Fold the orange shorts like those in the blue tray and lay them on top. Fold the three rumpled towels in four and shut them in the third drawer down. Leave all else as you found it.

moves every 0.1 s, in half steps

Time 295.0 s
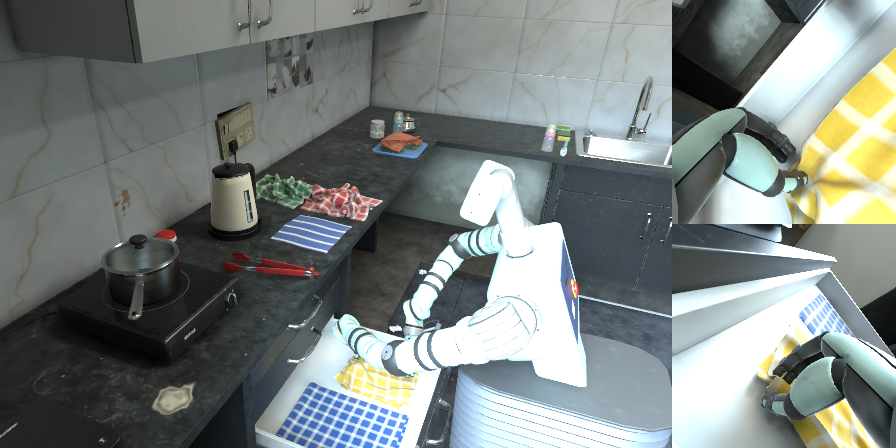C527 R569786550500600500470500404021t513523604i518556605m503557605e617707619 L527787569500600500461500408022t514480605i518445605m503445605e546717488

R507492506m500503500 L506490508t499502500
R506490508m500499500 L507488510t499497500
R506486508 L506486508
R505482507t500499500i500501500m500499500 L506482508i500499500m500499500
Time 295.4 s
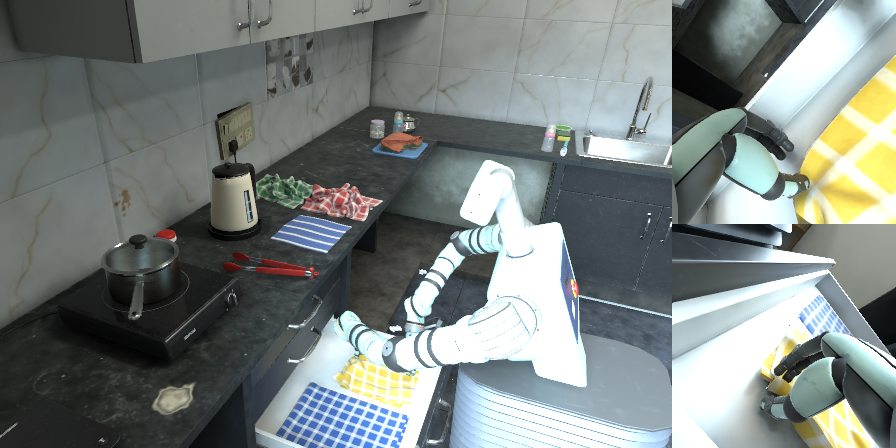C527 R570785552500600500470500404026t513520604i518559606m504560605e618706621 L528785572500600500461500408028t513482605i518441605m503442605e546716490

R503472503 L503472503
R502460499t500498500i500501500m500501500 L503462497t500500499i500499500m500498500
R501448497 L500450491t500501500i500499500
R501440497t500498500i500501500m500502500 L500442489i500499500
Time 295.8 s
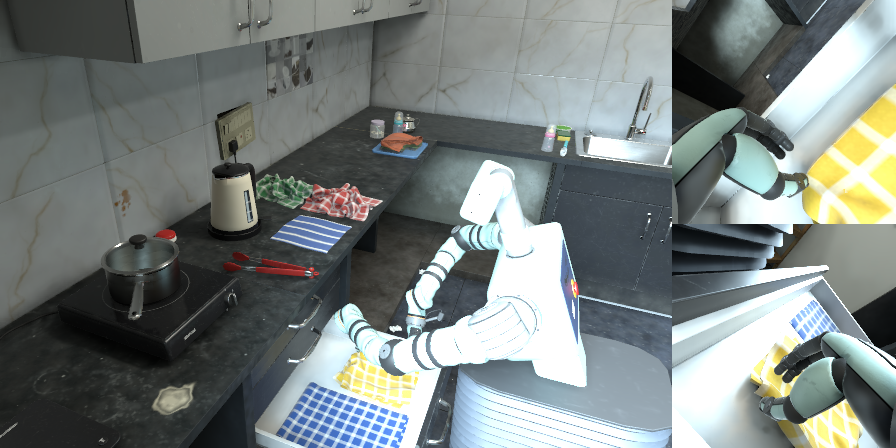C527 R570777552500600500470500404028t513519604i518560606m504560605e619701624 L528778572499600500461500408029t513481604i518440605m503440605e543716486

R501440497 L500442489500502500500i500499500m500499500
R501446497500502500500i500501500 L499446487500500500500t500501500i500499500m500499500
R501452502500510500500 L496450482500494500500i500499500
R499458507500516500500t500499500i500501500m500501500 L492456473499490498500t500501500i500499500m500499500
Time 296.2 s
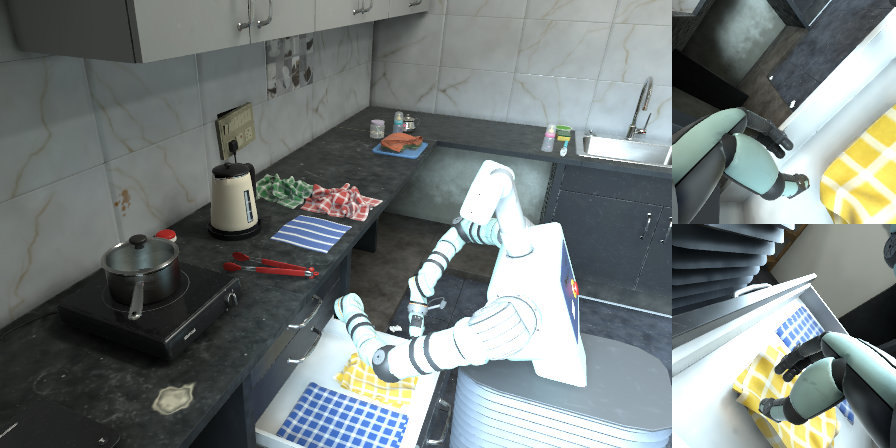C527 R570765553500600500467500406030t512518604i518561606m504561605e619695627 L527766569499600500463499407031t513483605i518439605m503439605e539715480

R498462514500520500500 L488460459499488498500
R496462521500520500500t500499500i500501500 L484460448500488500500t500501500i500499500m500499500
R496462530500520500500t500499500 L479460437500488500500
R494462536500520500500t500499500i500501500m500501500 L475460428501488497500t500501500i500499500m500499500
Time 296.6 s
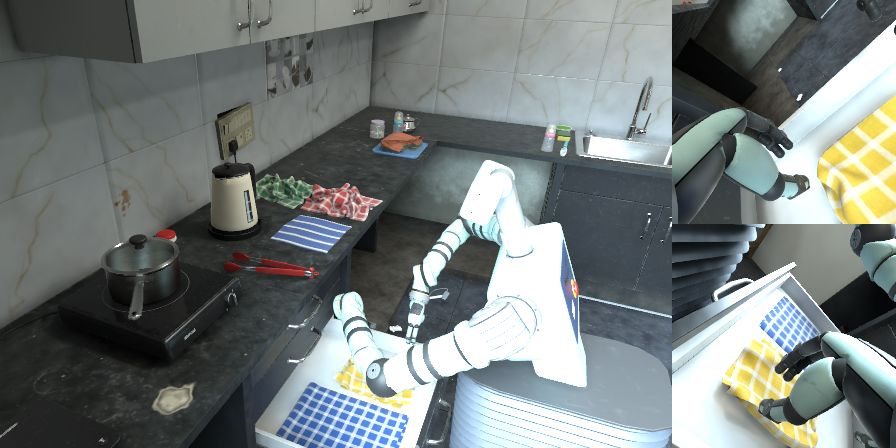C527 R569757558500600500453500412032t512517604i518562606m504562605e624689631 L523758559499600500472499404033t513483605i518438605m503438605e534715467

R494464540500520500500 L471462421499488498500t500501500
R493466544502520499500t500498500i500501500 L469464415500488500500t500501500i500499500m500499500
R491468548502520499500m500501500 L467464412500488500500t500501500
R491468548500520500500i500501500 L467466410499488498500t500501500i500499500m500499500
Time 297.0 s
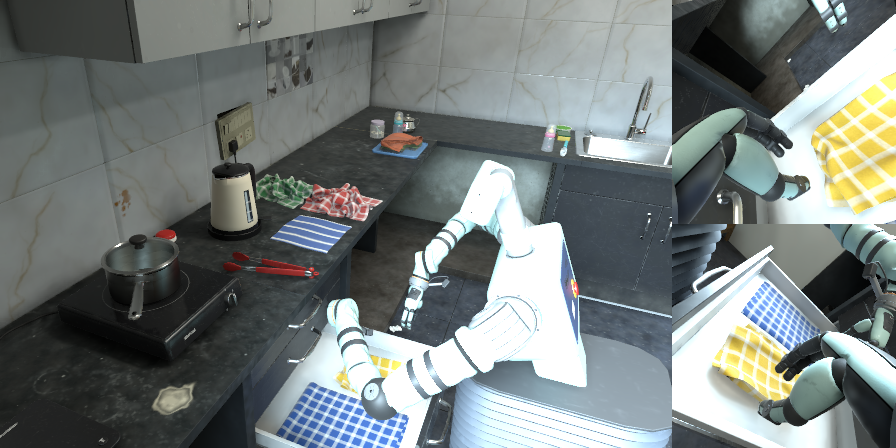C527 R567749568500600500440500420035t512515604i518563606m504563605e631680634 L516750540499600500481500402034t513484605i518437605m503437605e530713448

R491470548500520500500 L467468410499488498500t500501500
R492472547500520500500i500501500m500501500 L467470412499488498500t500501500i500499500m500499500
R492474545500520500500 L467472416499488498500t500501500
R493476544502520499500t500499500i500501500m500501500 L469474420500488500500t500502500i500499500m500499500
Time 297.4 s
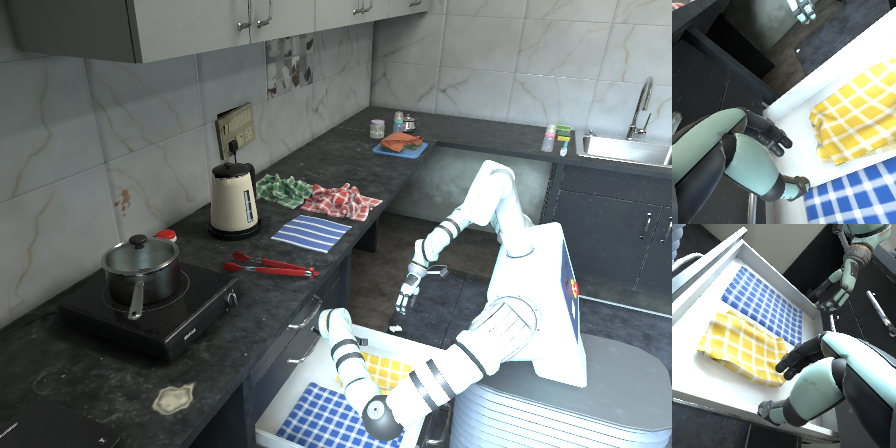C527 R565743579500600500428500431036t512515604i518564606m504564605e637672635 L508743521499600500491500400036t512485604i518436605m503436605e530707431

R494478540502520499500 L475476428500488500500t500501500
R495480533500520500500t501498500i500501500m500501500 L479478437499488498500t500501500i500499500m500499500
R496484526501520502500 L483482451499488498500i500499500
R497486519501520502500 L486486464500488500500
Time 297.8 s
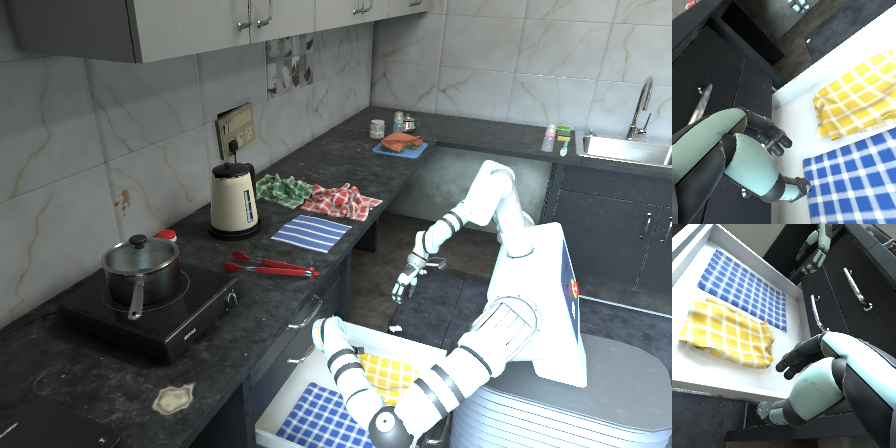C527 R564740587500600500418500443038t513514604i518565606m504565605e641667635 L503739508500600500500500400038t512486604i518435605m503435605e532702419

R499490512500512500500 L494492481
hold
R502498499
hold
L501496497
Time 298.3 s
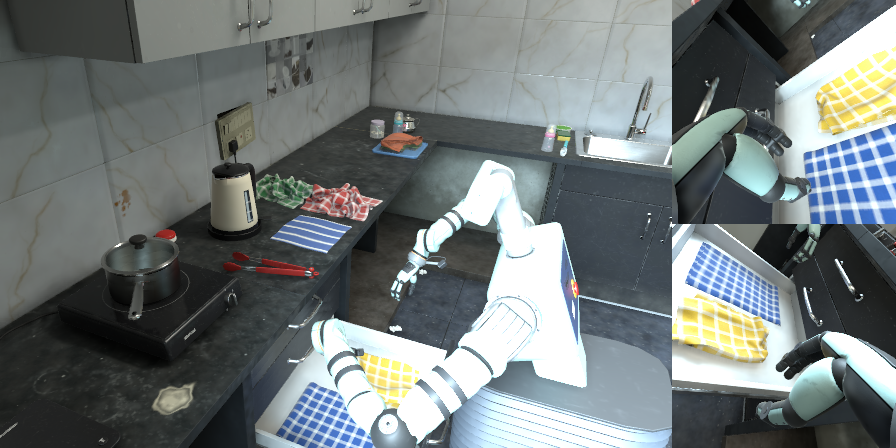C527 R564739588500600500415500447039t513513604i518565606m504565605e642666635 L502738505500600500503500400039t512486604i518435605m503435605e533701417

R502490499 L501490497
R502480499e499492498 L502480499e500478504
R501472497501500502500e502484495 L502470499e502462505
R504464498e503476492 L502460499501500502500e508454508
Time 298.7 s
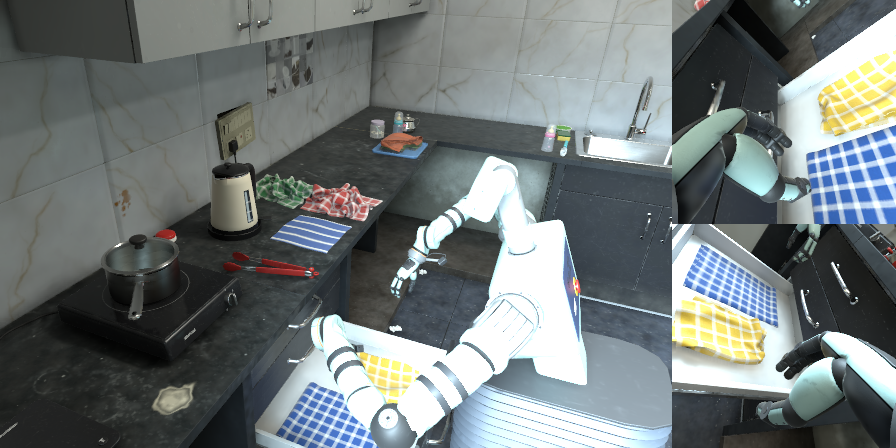C527 R563735588499600500415500447039t513513604i518565606m504565605e642663635 L502734505499600500503500400039t512486604i518435605m503435605e533696416

R504458498e503472492 L504458498e509450509
R500450500e502466490 L502450499e509444509
R502448499e504464489 L500446500e507444510
R501450497503500501500e504464489 L500450500e509448509
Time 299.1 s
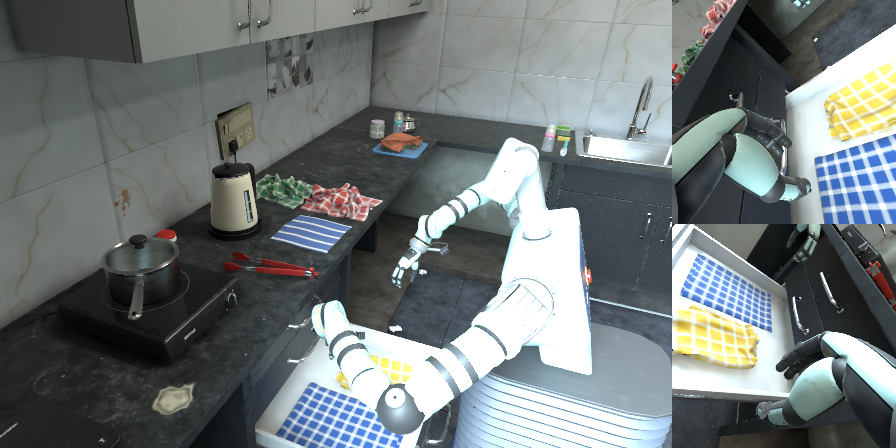C527 R564724588499600500415499447039t513513604i518565606m504565605e644655633 L502724505499600500503500400039t512486604i518435605m503435605e535683417

R502452499e502466490 L502454499e510450509
R502456499e502466490 L502456499e510452509
R502460499e500468491 L502460499e511456510
R501460497e500468491 L502460499e511458510
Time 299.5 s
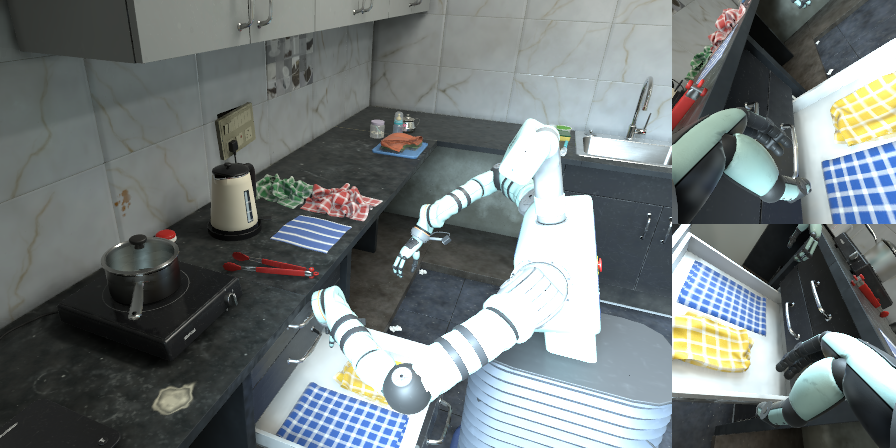C527 R564715588499600501415500447039t513513604i518565606m504565605e646647631 L502714505499600500503500400039t512486604i518435605m503435605e537672419

R502460499e502468490 L502460499e511458510
R502458499e502468490 L502458499501500502500e511456510
R502458499e501466488 L502458499e511456510
R501458497e500466489 L502458499e510456513
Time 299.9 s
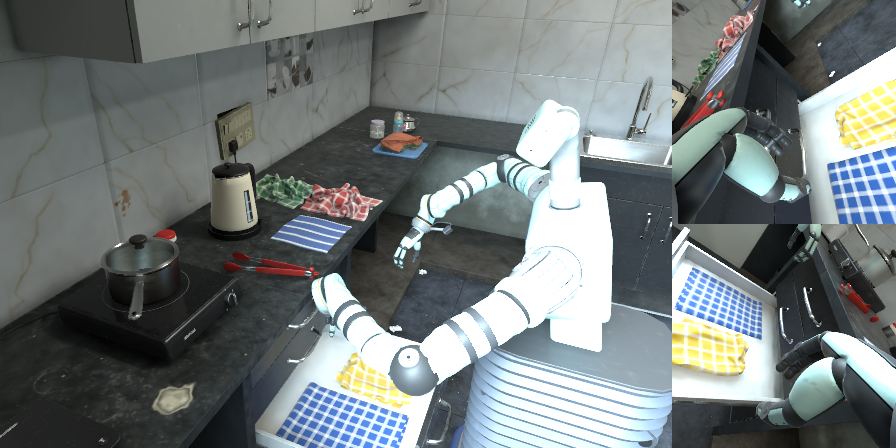C527 R564706588499600501415500447039t513513604i518565606m504565605e647638629 L502705505499600501503501400039t512486604i518435605m503435605e540662420

R501460497e500466489 L502460499e510456513
R502458499e502466490 L501458497e509456511
R502458499e502466490 L502458499e509458511
R502458499e500466491 L502458499e508458514
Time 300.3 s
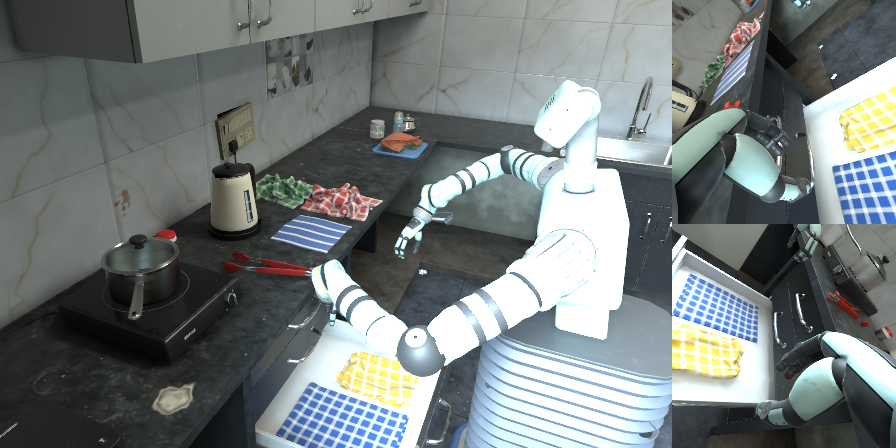C527 R564697588499600501415500447039t513513604i518565606m504565605e648630626 L502696505499600501503501400039t512486604i518435605m503435605e542652422

R502458499e500466491 L502458499e507456512
R502460499e500468489 L502460499e507460512
R502460499500500500500e500468491 L502460499e508460514
R501460497e500468489 L502460499e508458514
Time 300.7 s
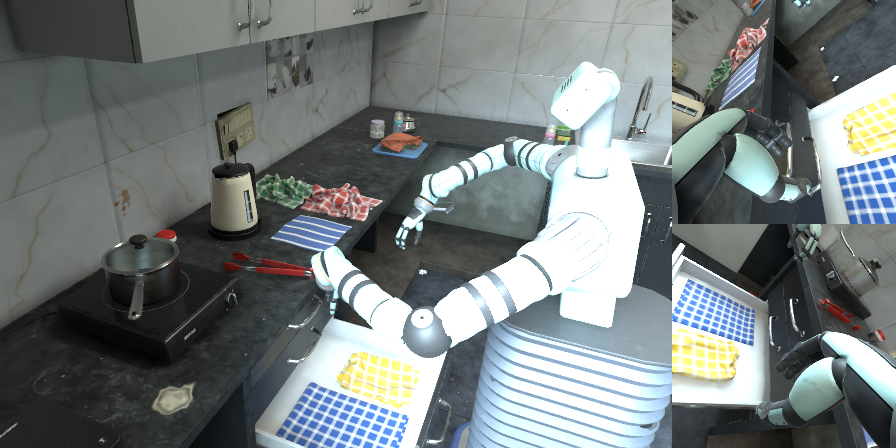C527 R564688588499600501415500447039t513513604i518565606m504565605e649622625 L502688505499600501503501400039t512486604i518435605m503435605e544642423

R501458497e500466489 L502458499e508458514
R502458499499500498500e500466491 L501458497499500498500e507458512
R502458499e499468492 L502460499e506460513
R502462499e500470491 L502462499e507462510
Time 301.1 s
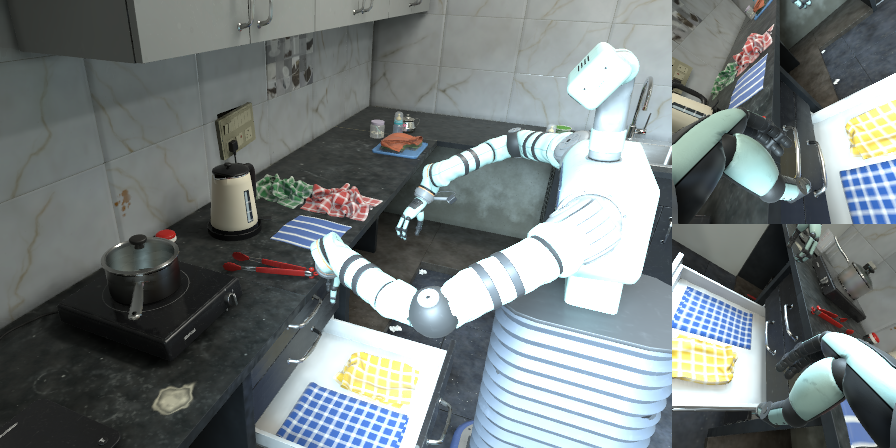C527 R564680588500600500415500447039t513513604i518565606m504565605e649614623 L502679505500600500503500400039t512486604i518435605m503435605e546633425

R502462499e500470491 L502460499e509462509
R501460497e500470491 L504460498e507462512
R502464499e500472491 L504466498e507462512
R502472499e500476489 L502472499e508466514
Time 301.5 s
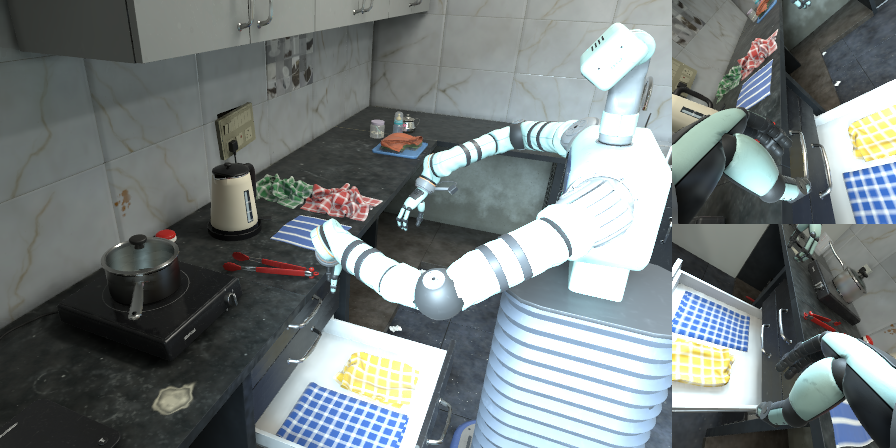C527 R564672588500600501415500447039t513513604i518565606m504565605e650607621 L502671505500600500503500400039t512486604i518435605m503435605e548624427

R501482497e499486492 L502482499e506480513
R502490499e498498496 Le503494507
hold
hold
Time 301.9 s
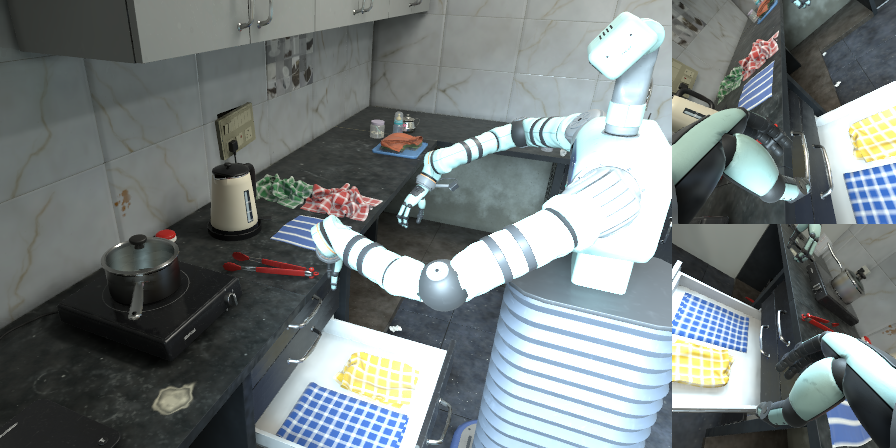C527 R564670588500600501415500447039t513513604i518565606m504565605e650606620 L502670505500600500503500400039t512486604i518435605m503435605e549622428

hold
hold
R504494498500502500500 L505494496500498500500
R508494494500512500500 L515492489500492500500
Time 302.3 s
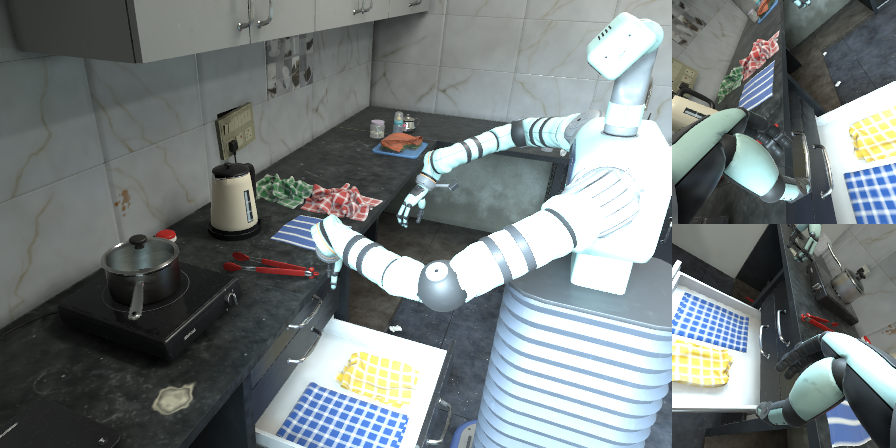C527 R564670588500600501415500448039t513513604i518565606m504565605e650606620 L502670505500600500503500400039t512486604i518435605m503435605e549622428

R515492489500520500500t500501500 L528490479500486500500
R522490486500524500500 L542490471500482500500
R528488483500524500500i500499500 L551490467500482500500i500501500m500501500
R529488481500524500500m500499500 L555488462500484500500
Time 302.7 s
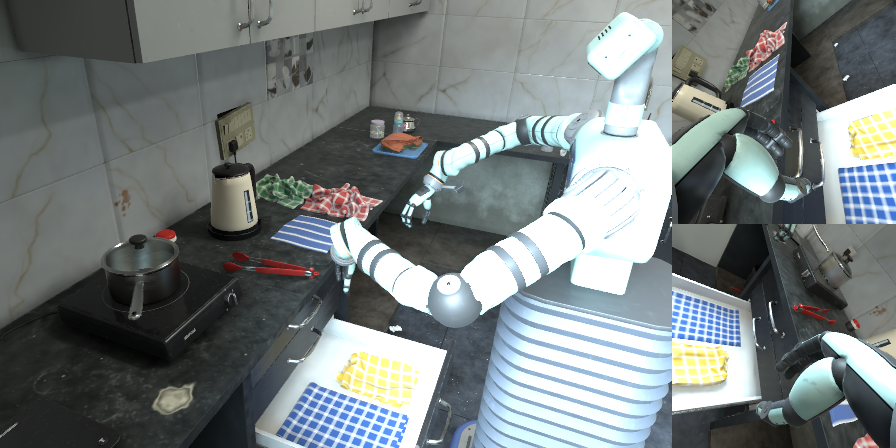C527 R568669586500600500407500463038t513514604i518565606m504565605e654604621 L510668499499600500516500401038t512486604i518435605m503435605e553622416

R529488481500524500500m499500500 L557488461499484498500t500499500
R530488480500524500500m500499500 L559488461499482498500
R530486480500524500500m500500501 L559488461499482498500
R531488482500524500500t500501500m500499500 L559488461501484497500
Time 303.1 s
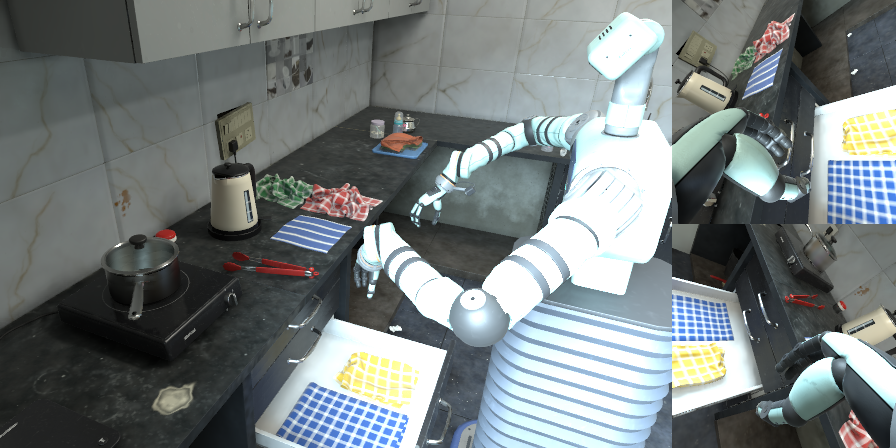C527 R574667581500600500402500481037t513514604i518564606m503565605e659605621 L523666490499600499529500404037t512486605i518436605m503436605e559619402

R529488483500524500500t499500500i500499500 L555488462502484499500t500499500i500501500m500501500
R528490483500524500500t500501500 L550490465500482500500e532496459
R524490485498524501500 L545492469499482498500
R518492487498524501500t500501500m500499500 L537492475499484498500
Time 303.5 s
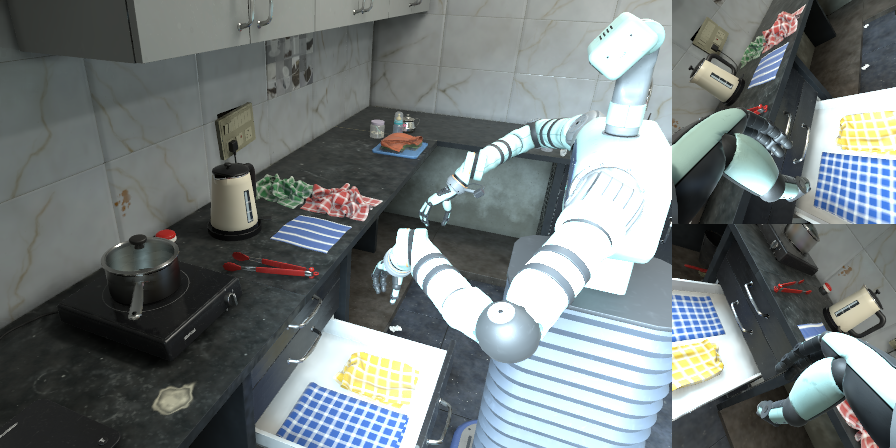C527 R580665578500600500400500500036t513515604i518563606m503564605e663607621 L534665482500600500542500409036t512485605i518436605m503436605e566618391

R513492490500524500500 L527492482500484500500
L513496490
R502496499500504500500 L505498498
hold
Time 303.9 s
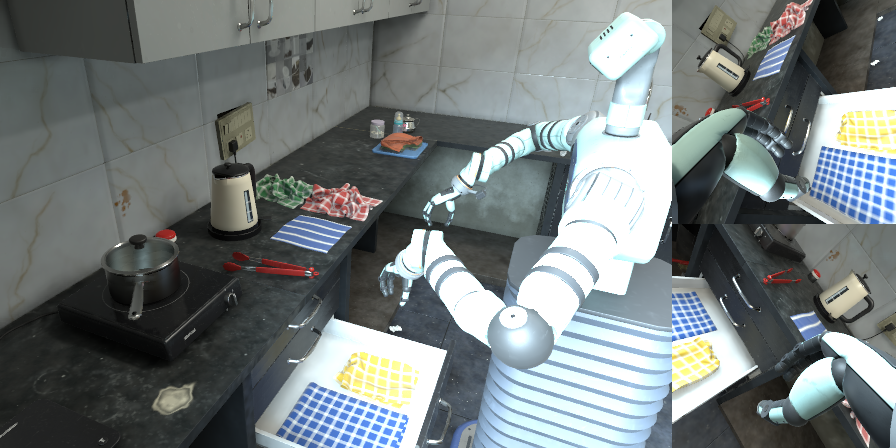C527 R582664576500600500401500511035t513515604i518563606m503563605e663609621 L538664480500600500549500413036t512485605i518437605m503437605e569617389

hold
hold
B500496500
B499488500
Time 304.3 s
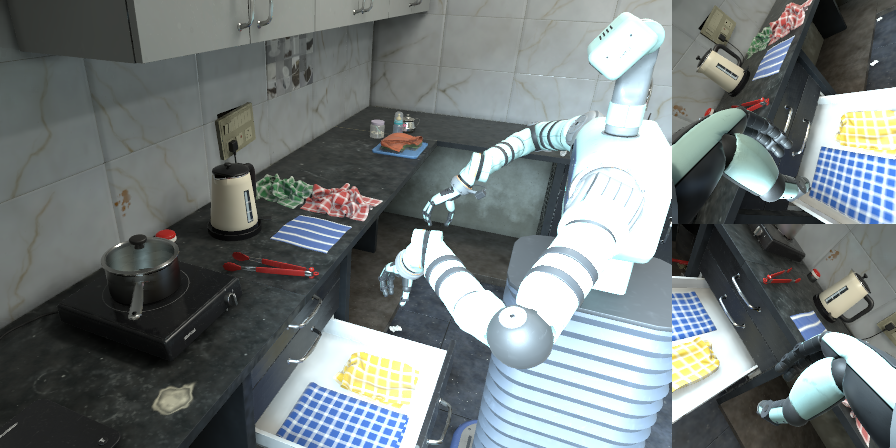C527 R582664577500600500401500511035t513515604i518563606m503563605e663609621 L538664480500600500548500413036t512485605i518437605m503437605e569617389

R503498503500500500500 B499479500
R508500508 B499471500
B498463500
B498455500
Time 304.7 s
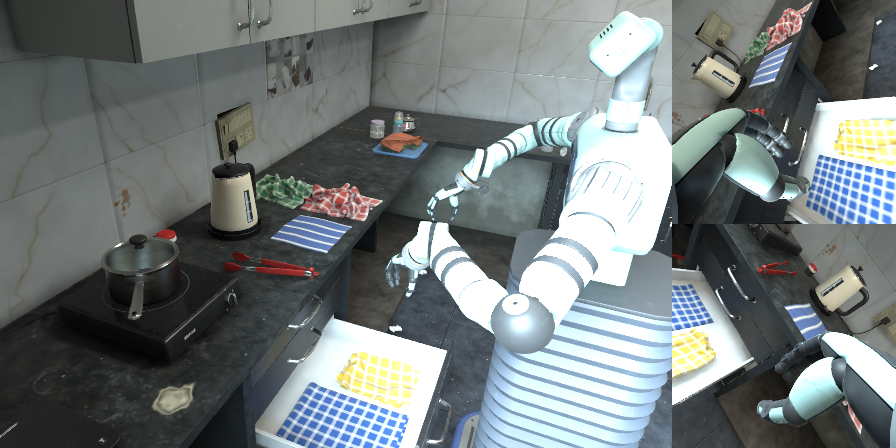C527 R588664588500600500401500511035t513515604i518563606m503563605e669609632 L543664491500600500548500413036t512485605i518437605m503437605e574617401

B498450500
B497445501
B496439501
B496436500
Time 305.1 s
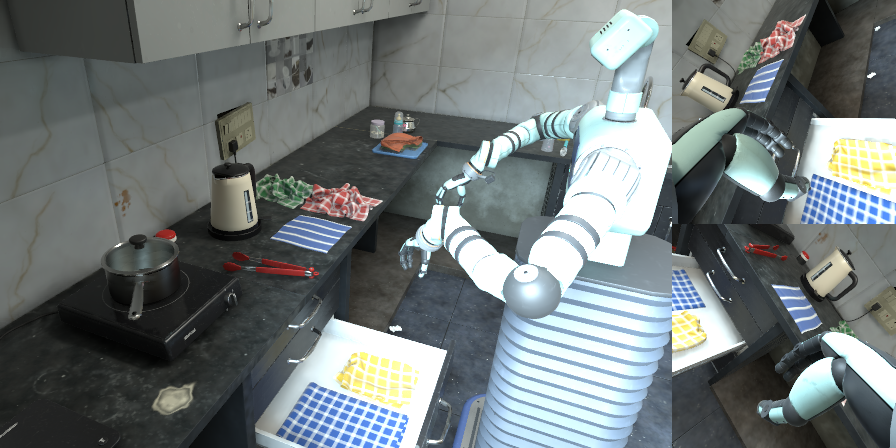C527 R599664609500600500401500511035t513515604i518563606m503563605e680609654 L555664513500600500549500413036t512485605i518437605m503437605e586617422

B497434500
B497432500
B496431500
B496433501
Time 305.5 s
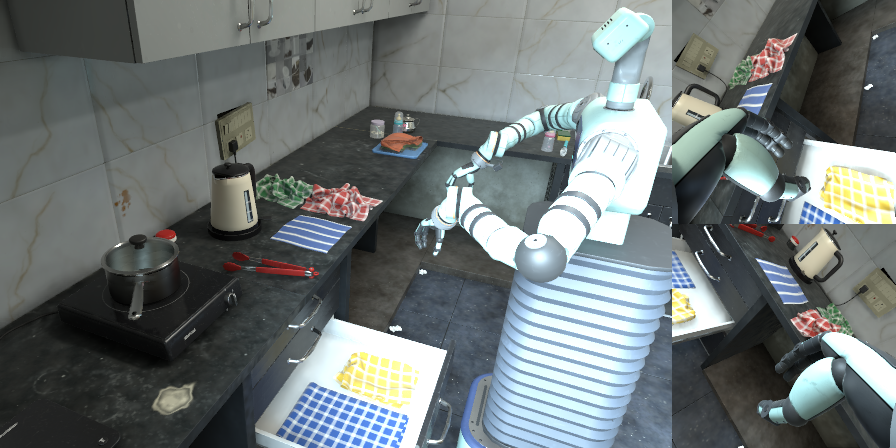C527 R613665637500600500401500511035t513515604i518563606m503563605e694609681 L569664540500600500549500413036t512485605i518437605m503437605e600617449

B497435501
B497438500
B497442500
B498448500
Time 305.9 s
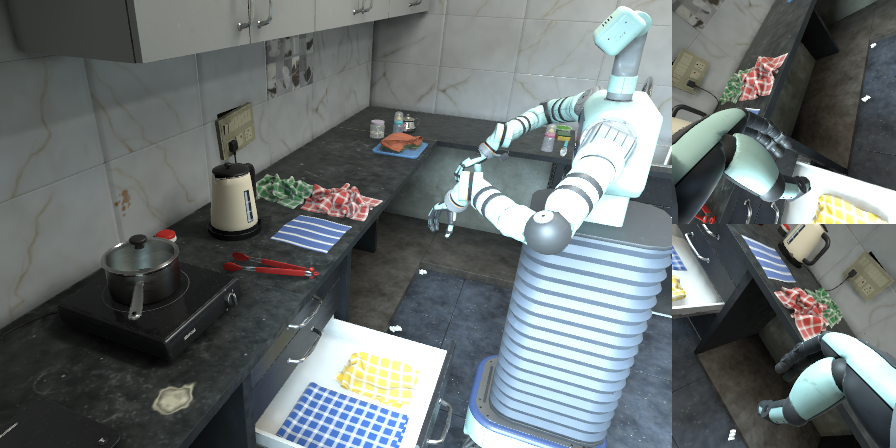C527 R626665662500600499401500511035t513515604i518563606m503563605e706609706 L582664565500600500549500413036t512485605i518437605m503437605e613617473

B498454500
B498461500
B498468500
B499476500
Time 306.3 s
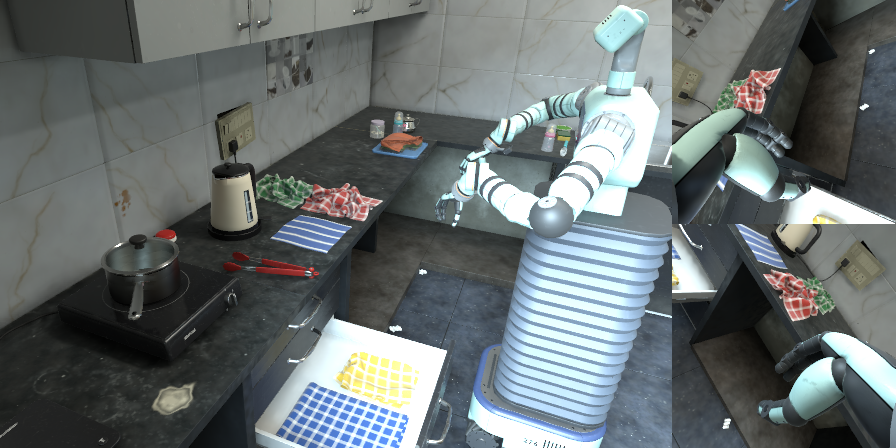C527 R634665678500600499401500511035t513515604i518563606m503563605e715609722 L590664581500600500549500413036t512485605i518437605m503437605e622617489

B499485500
B500493500
B504498500
B511500500
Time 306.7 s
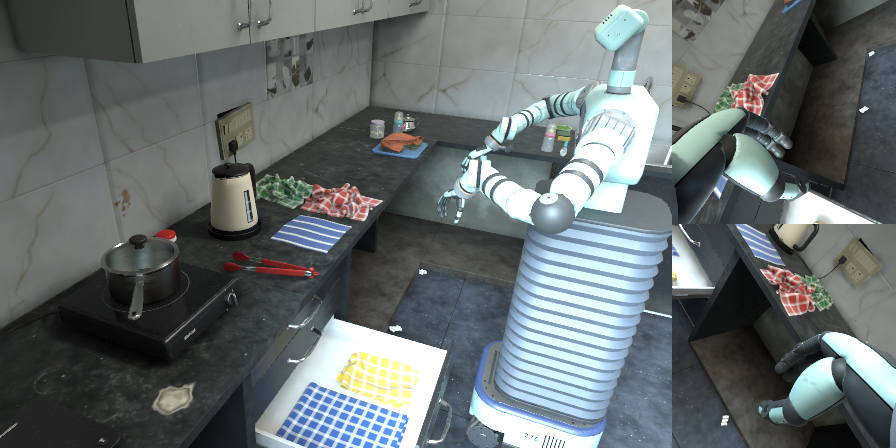C527 R636664681500600500401500511035t513515604i518563606m503563605e716610726 L592664585500600500549500413036t512485605i518437605m503437605e623617493

B521500501
B531499501
B539498500
B546497500
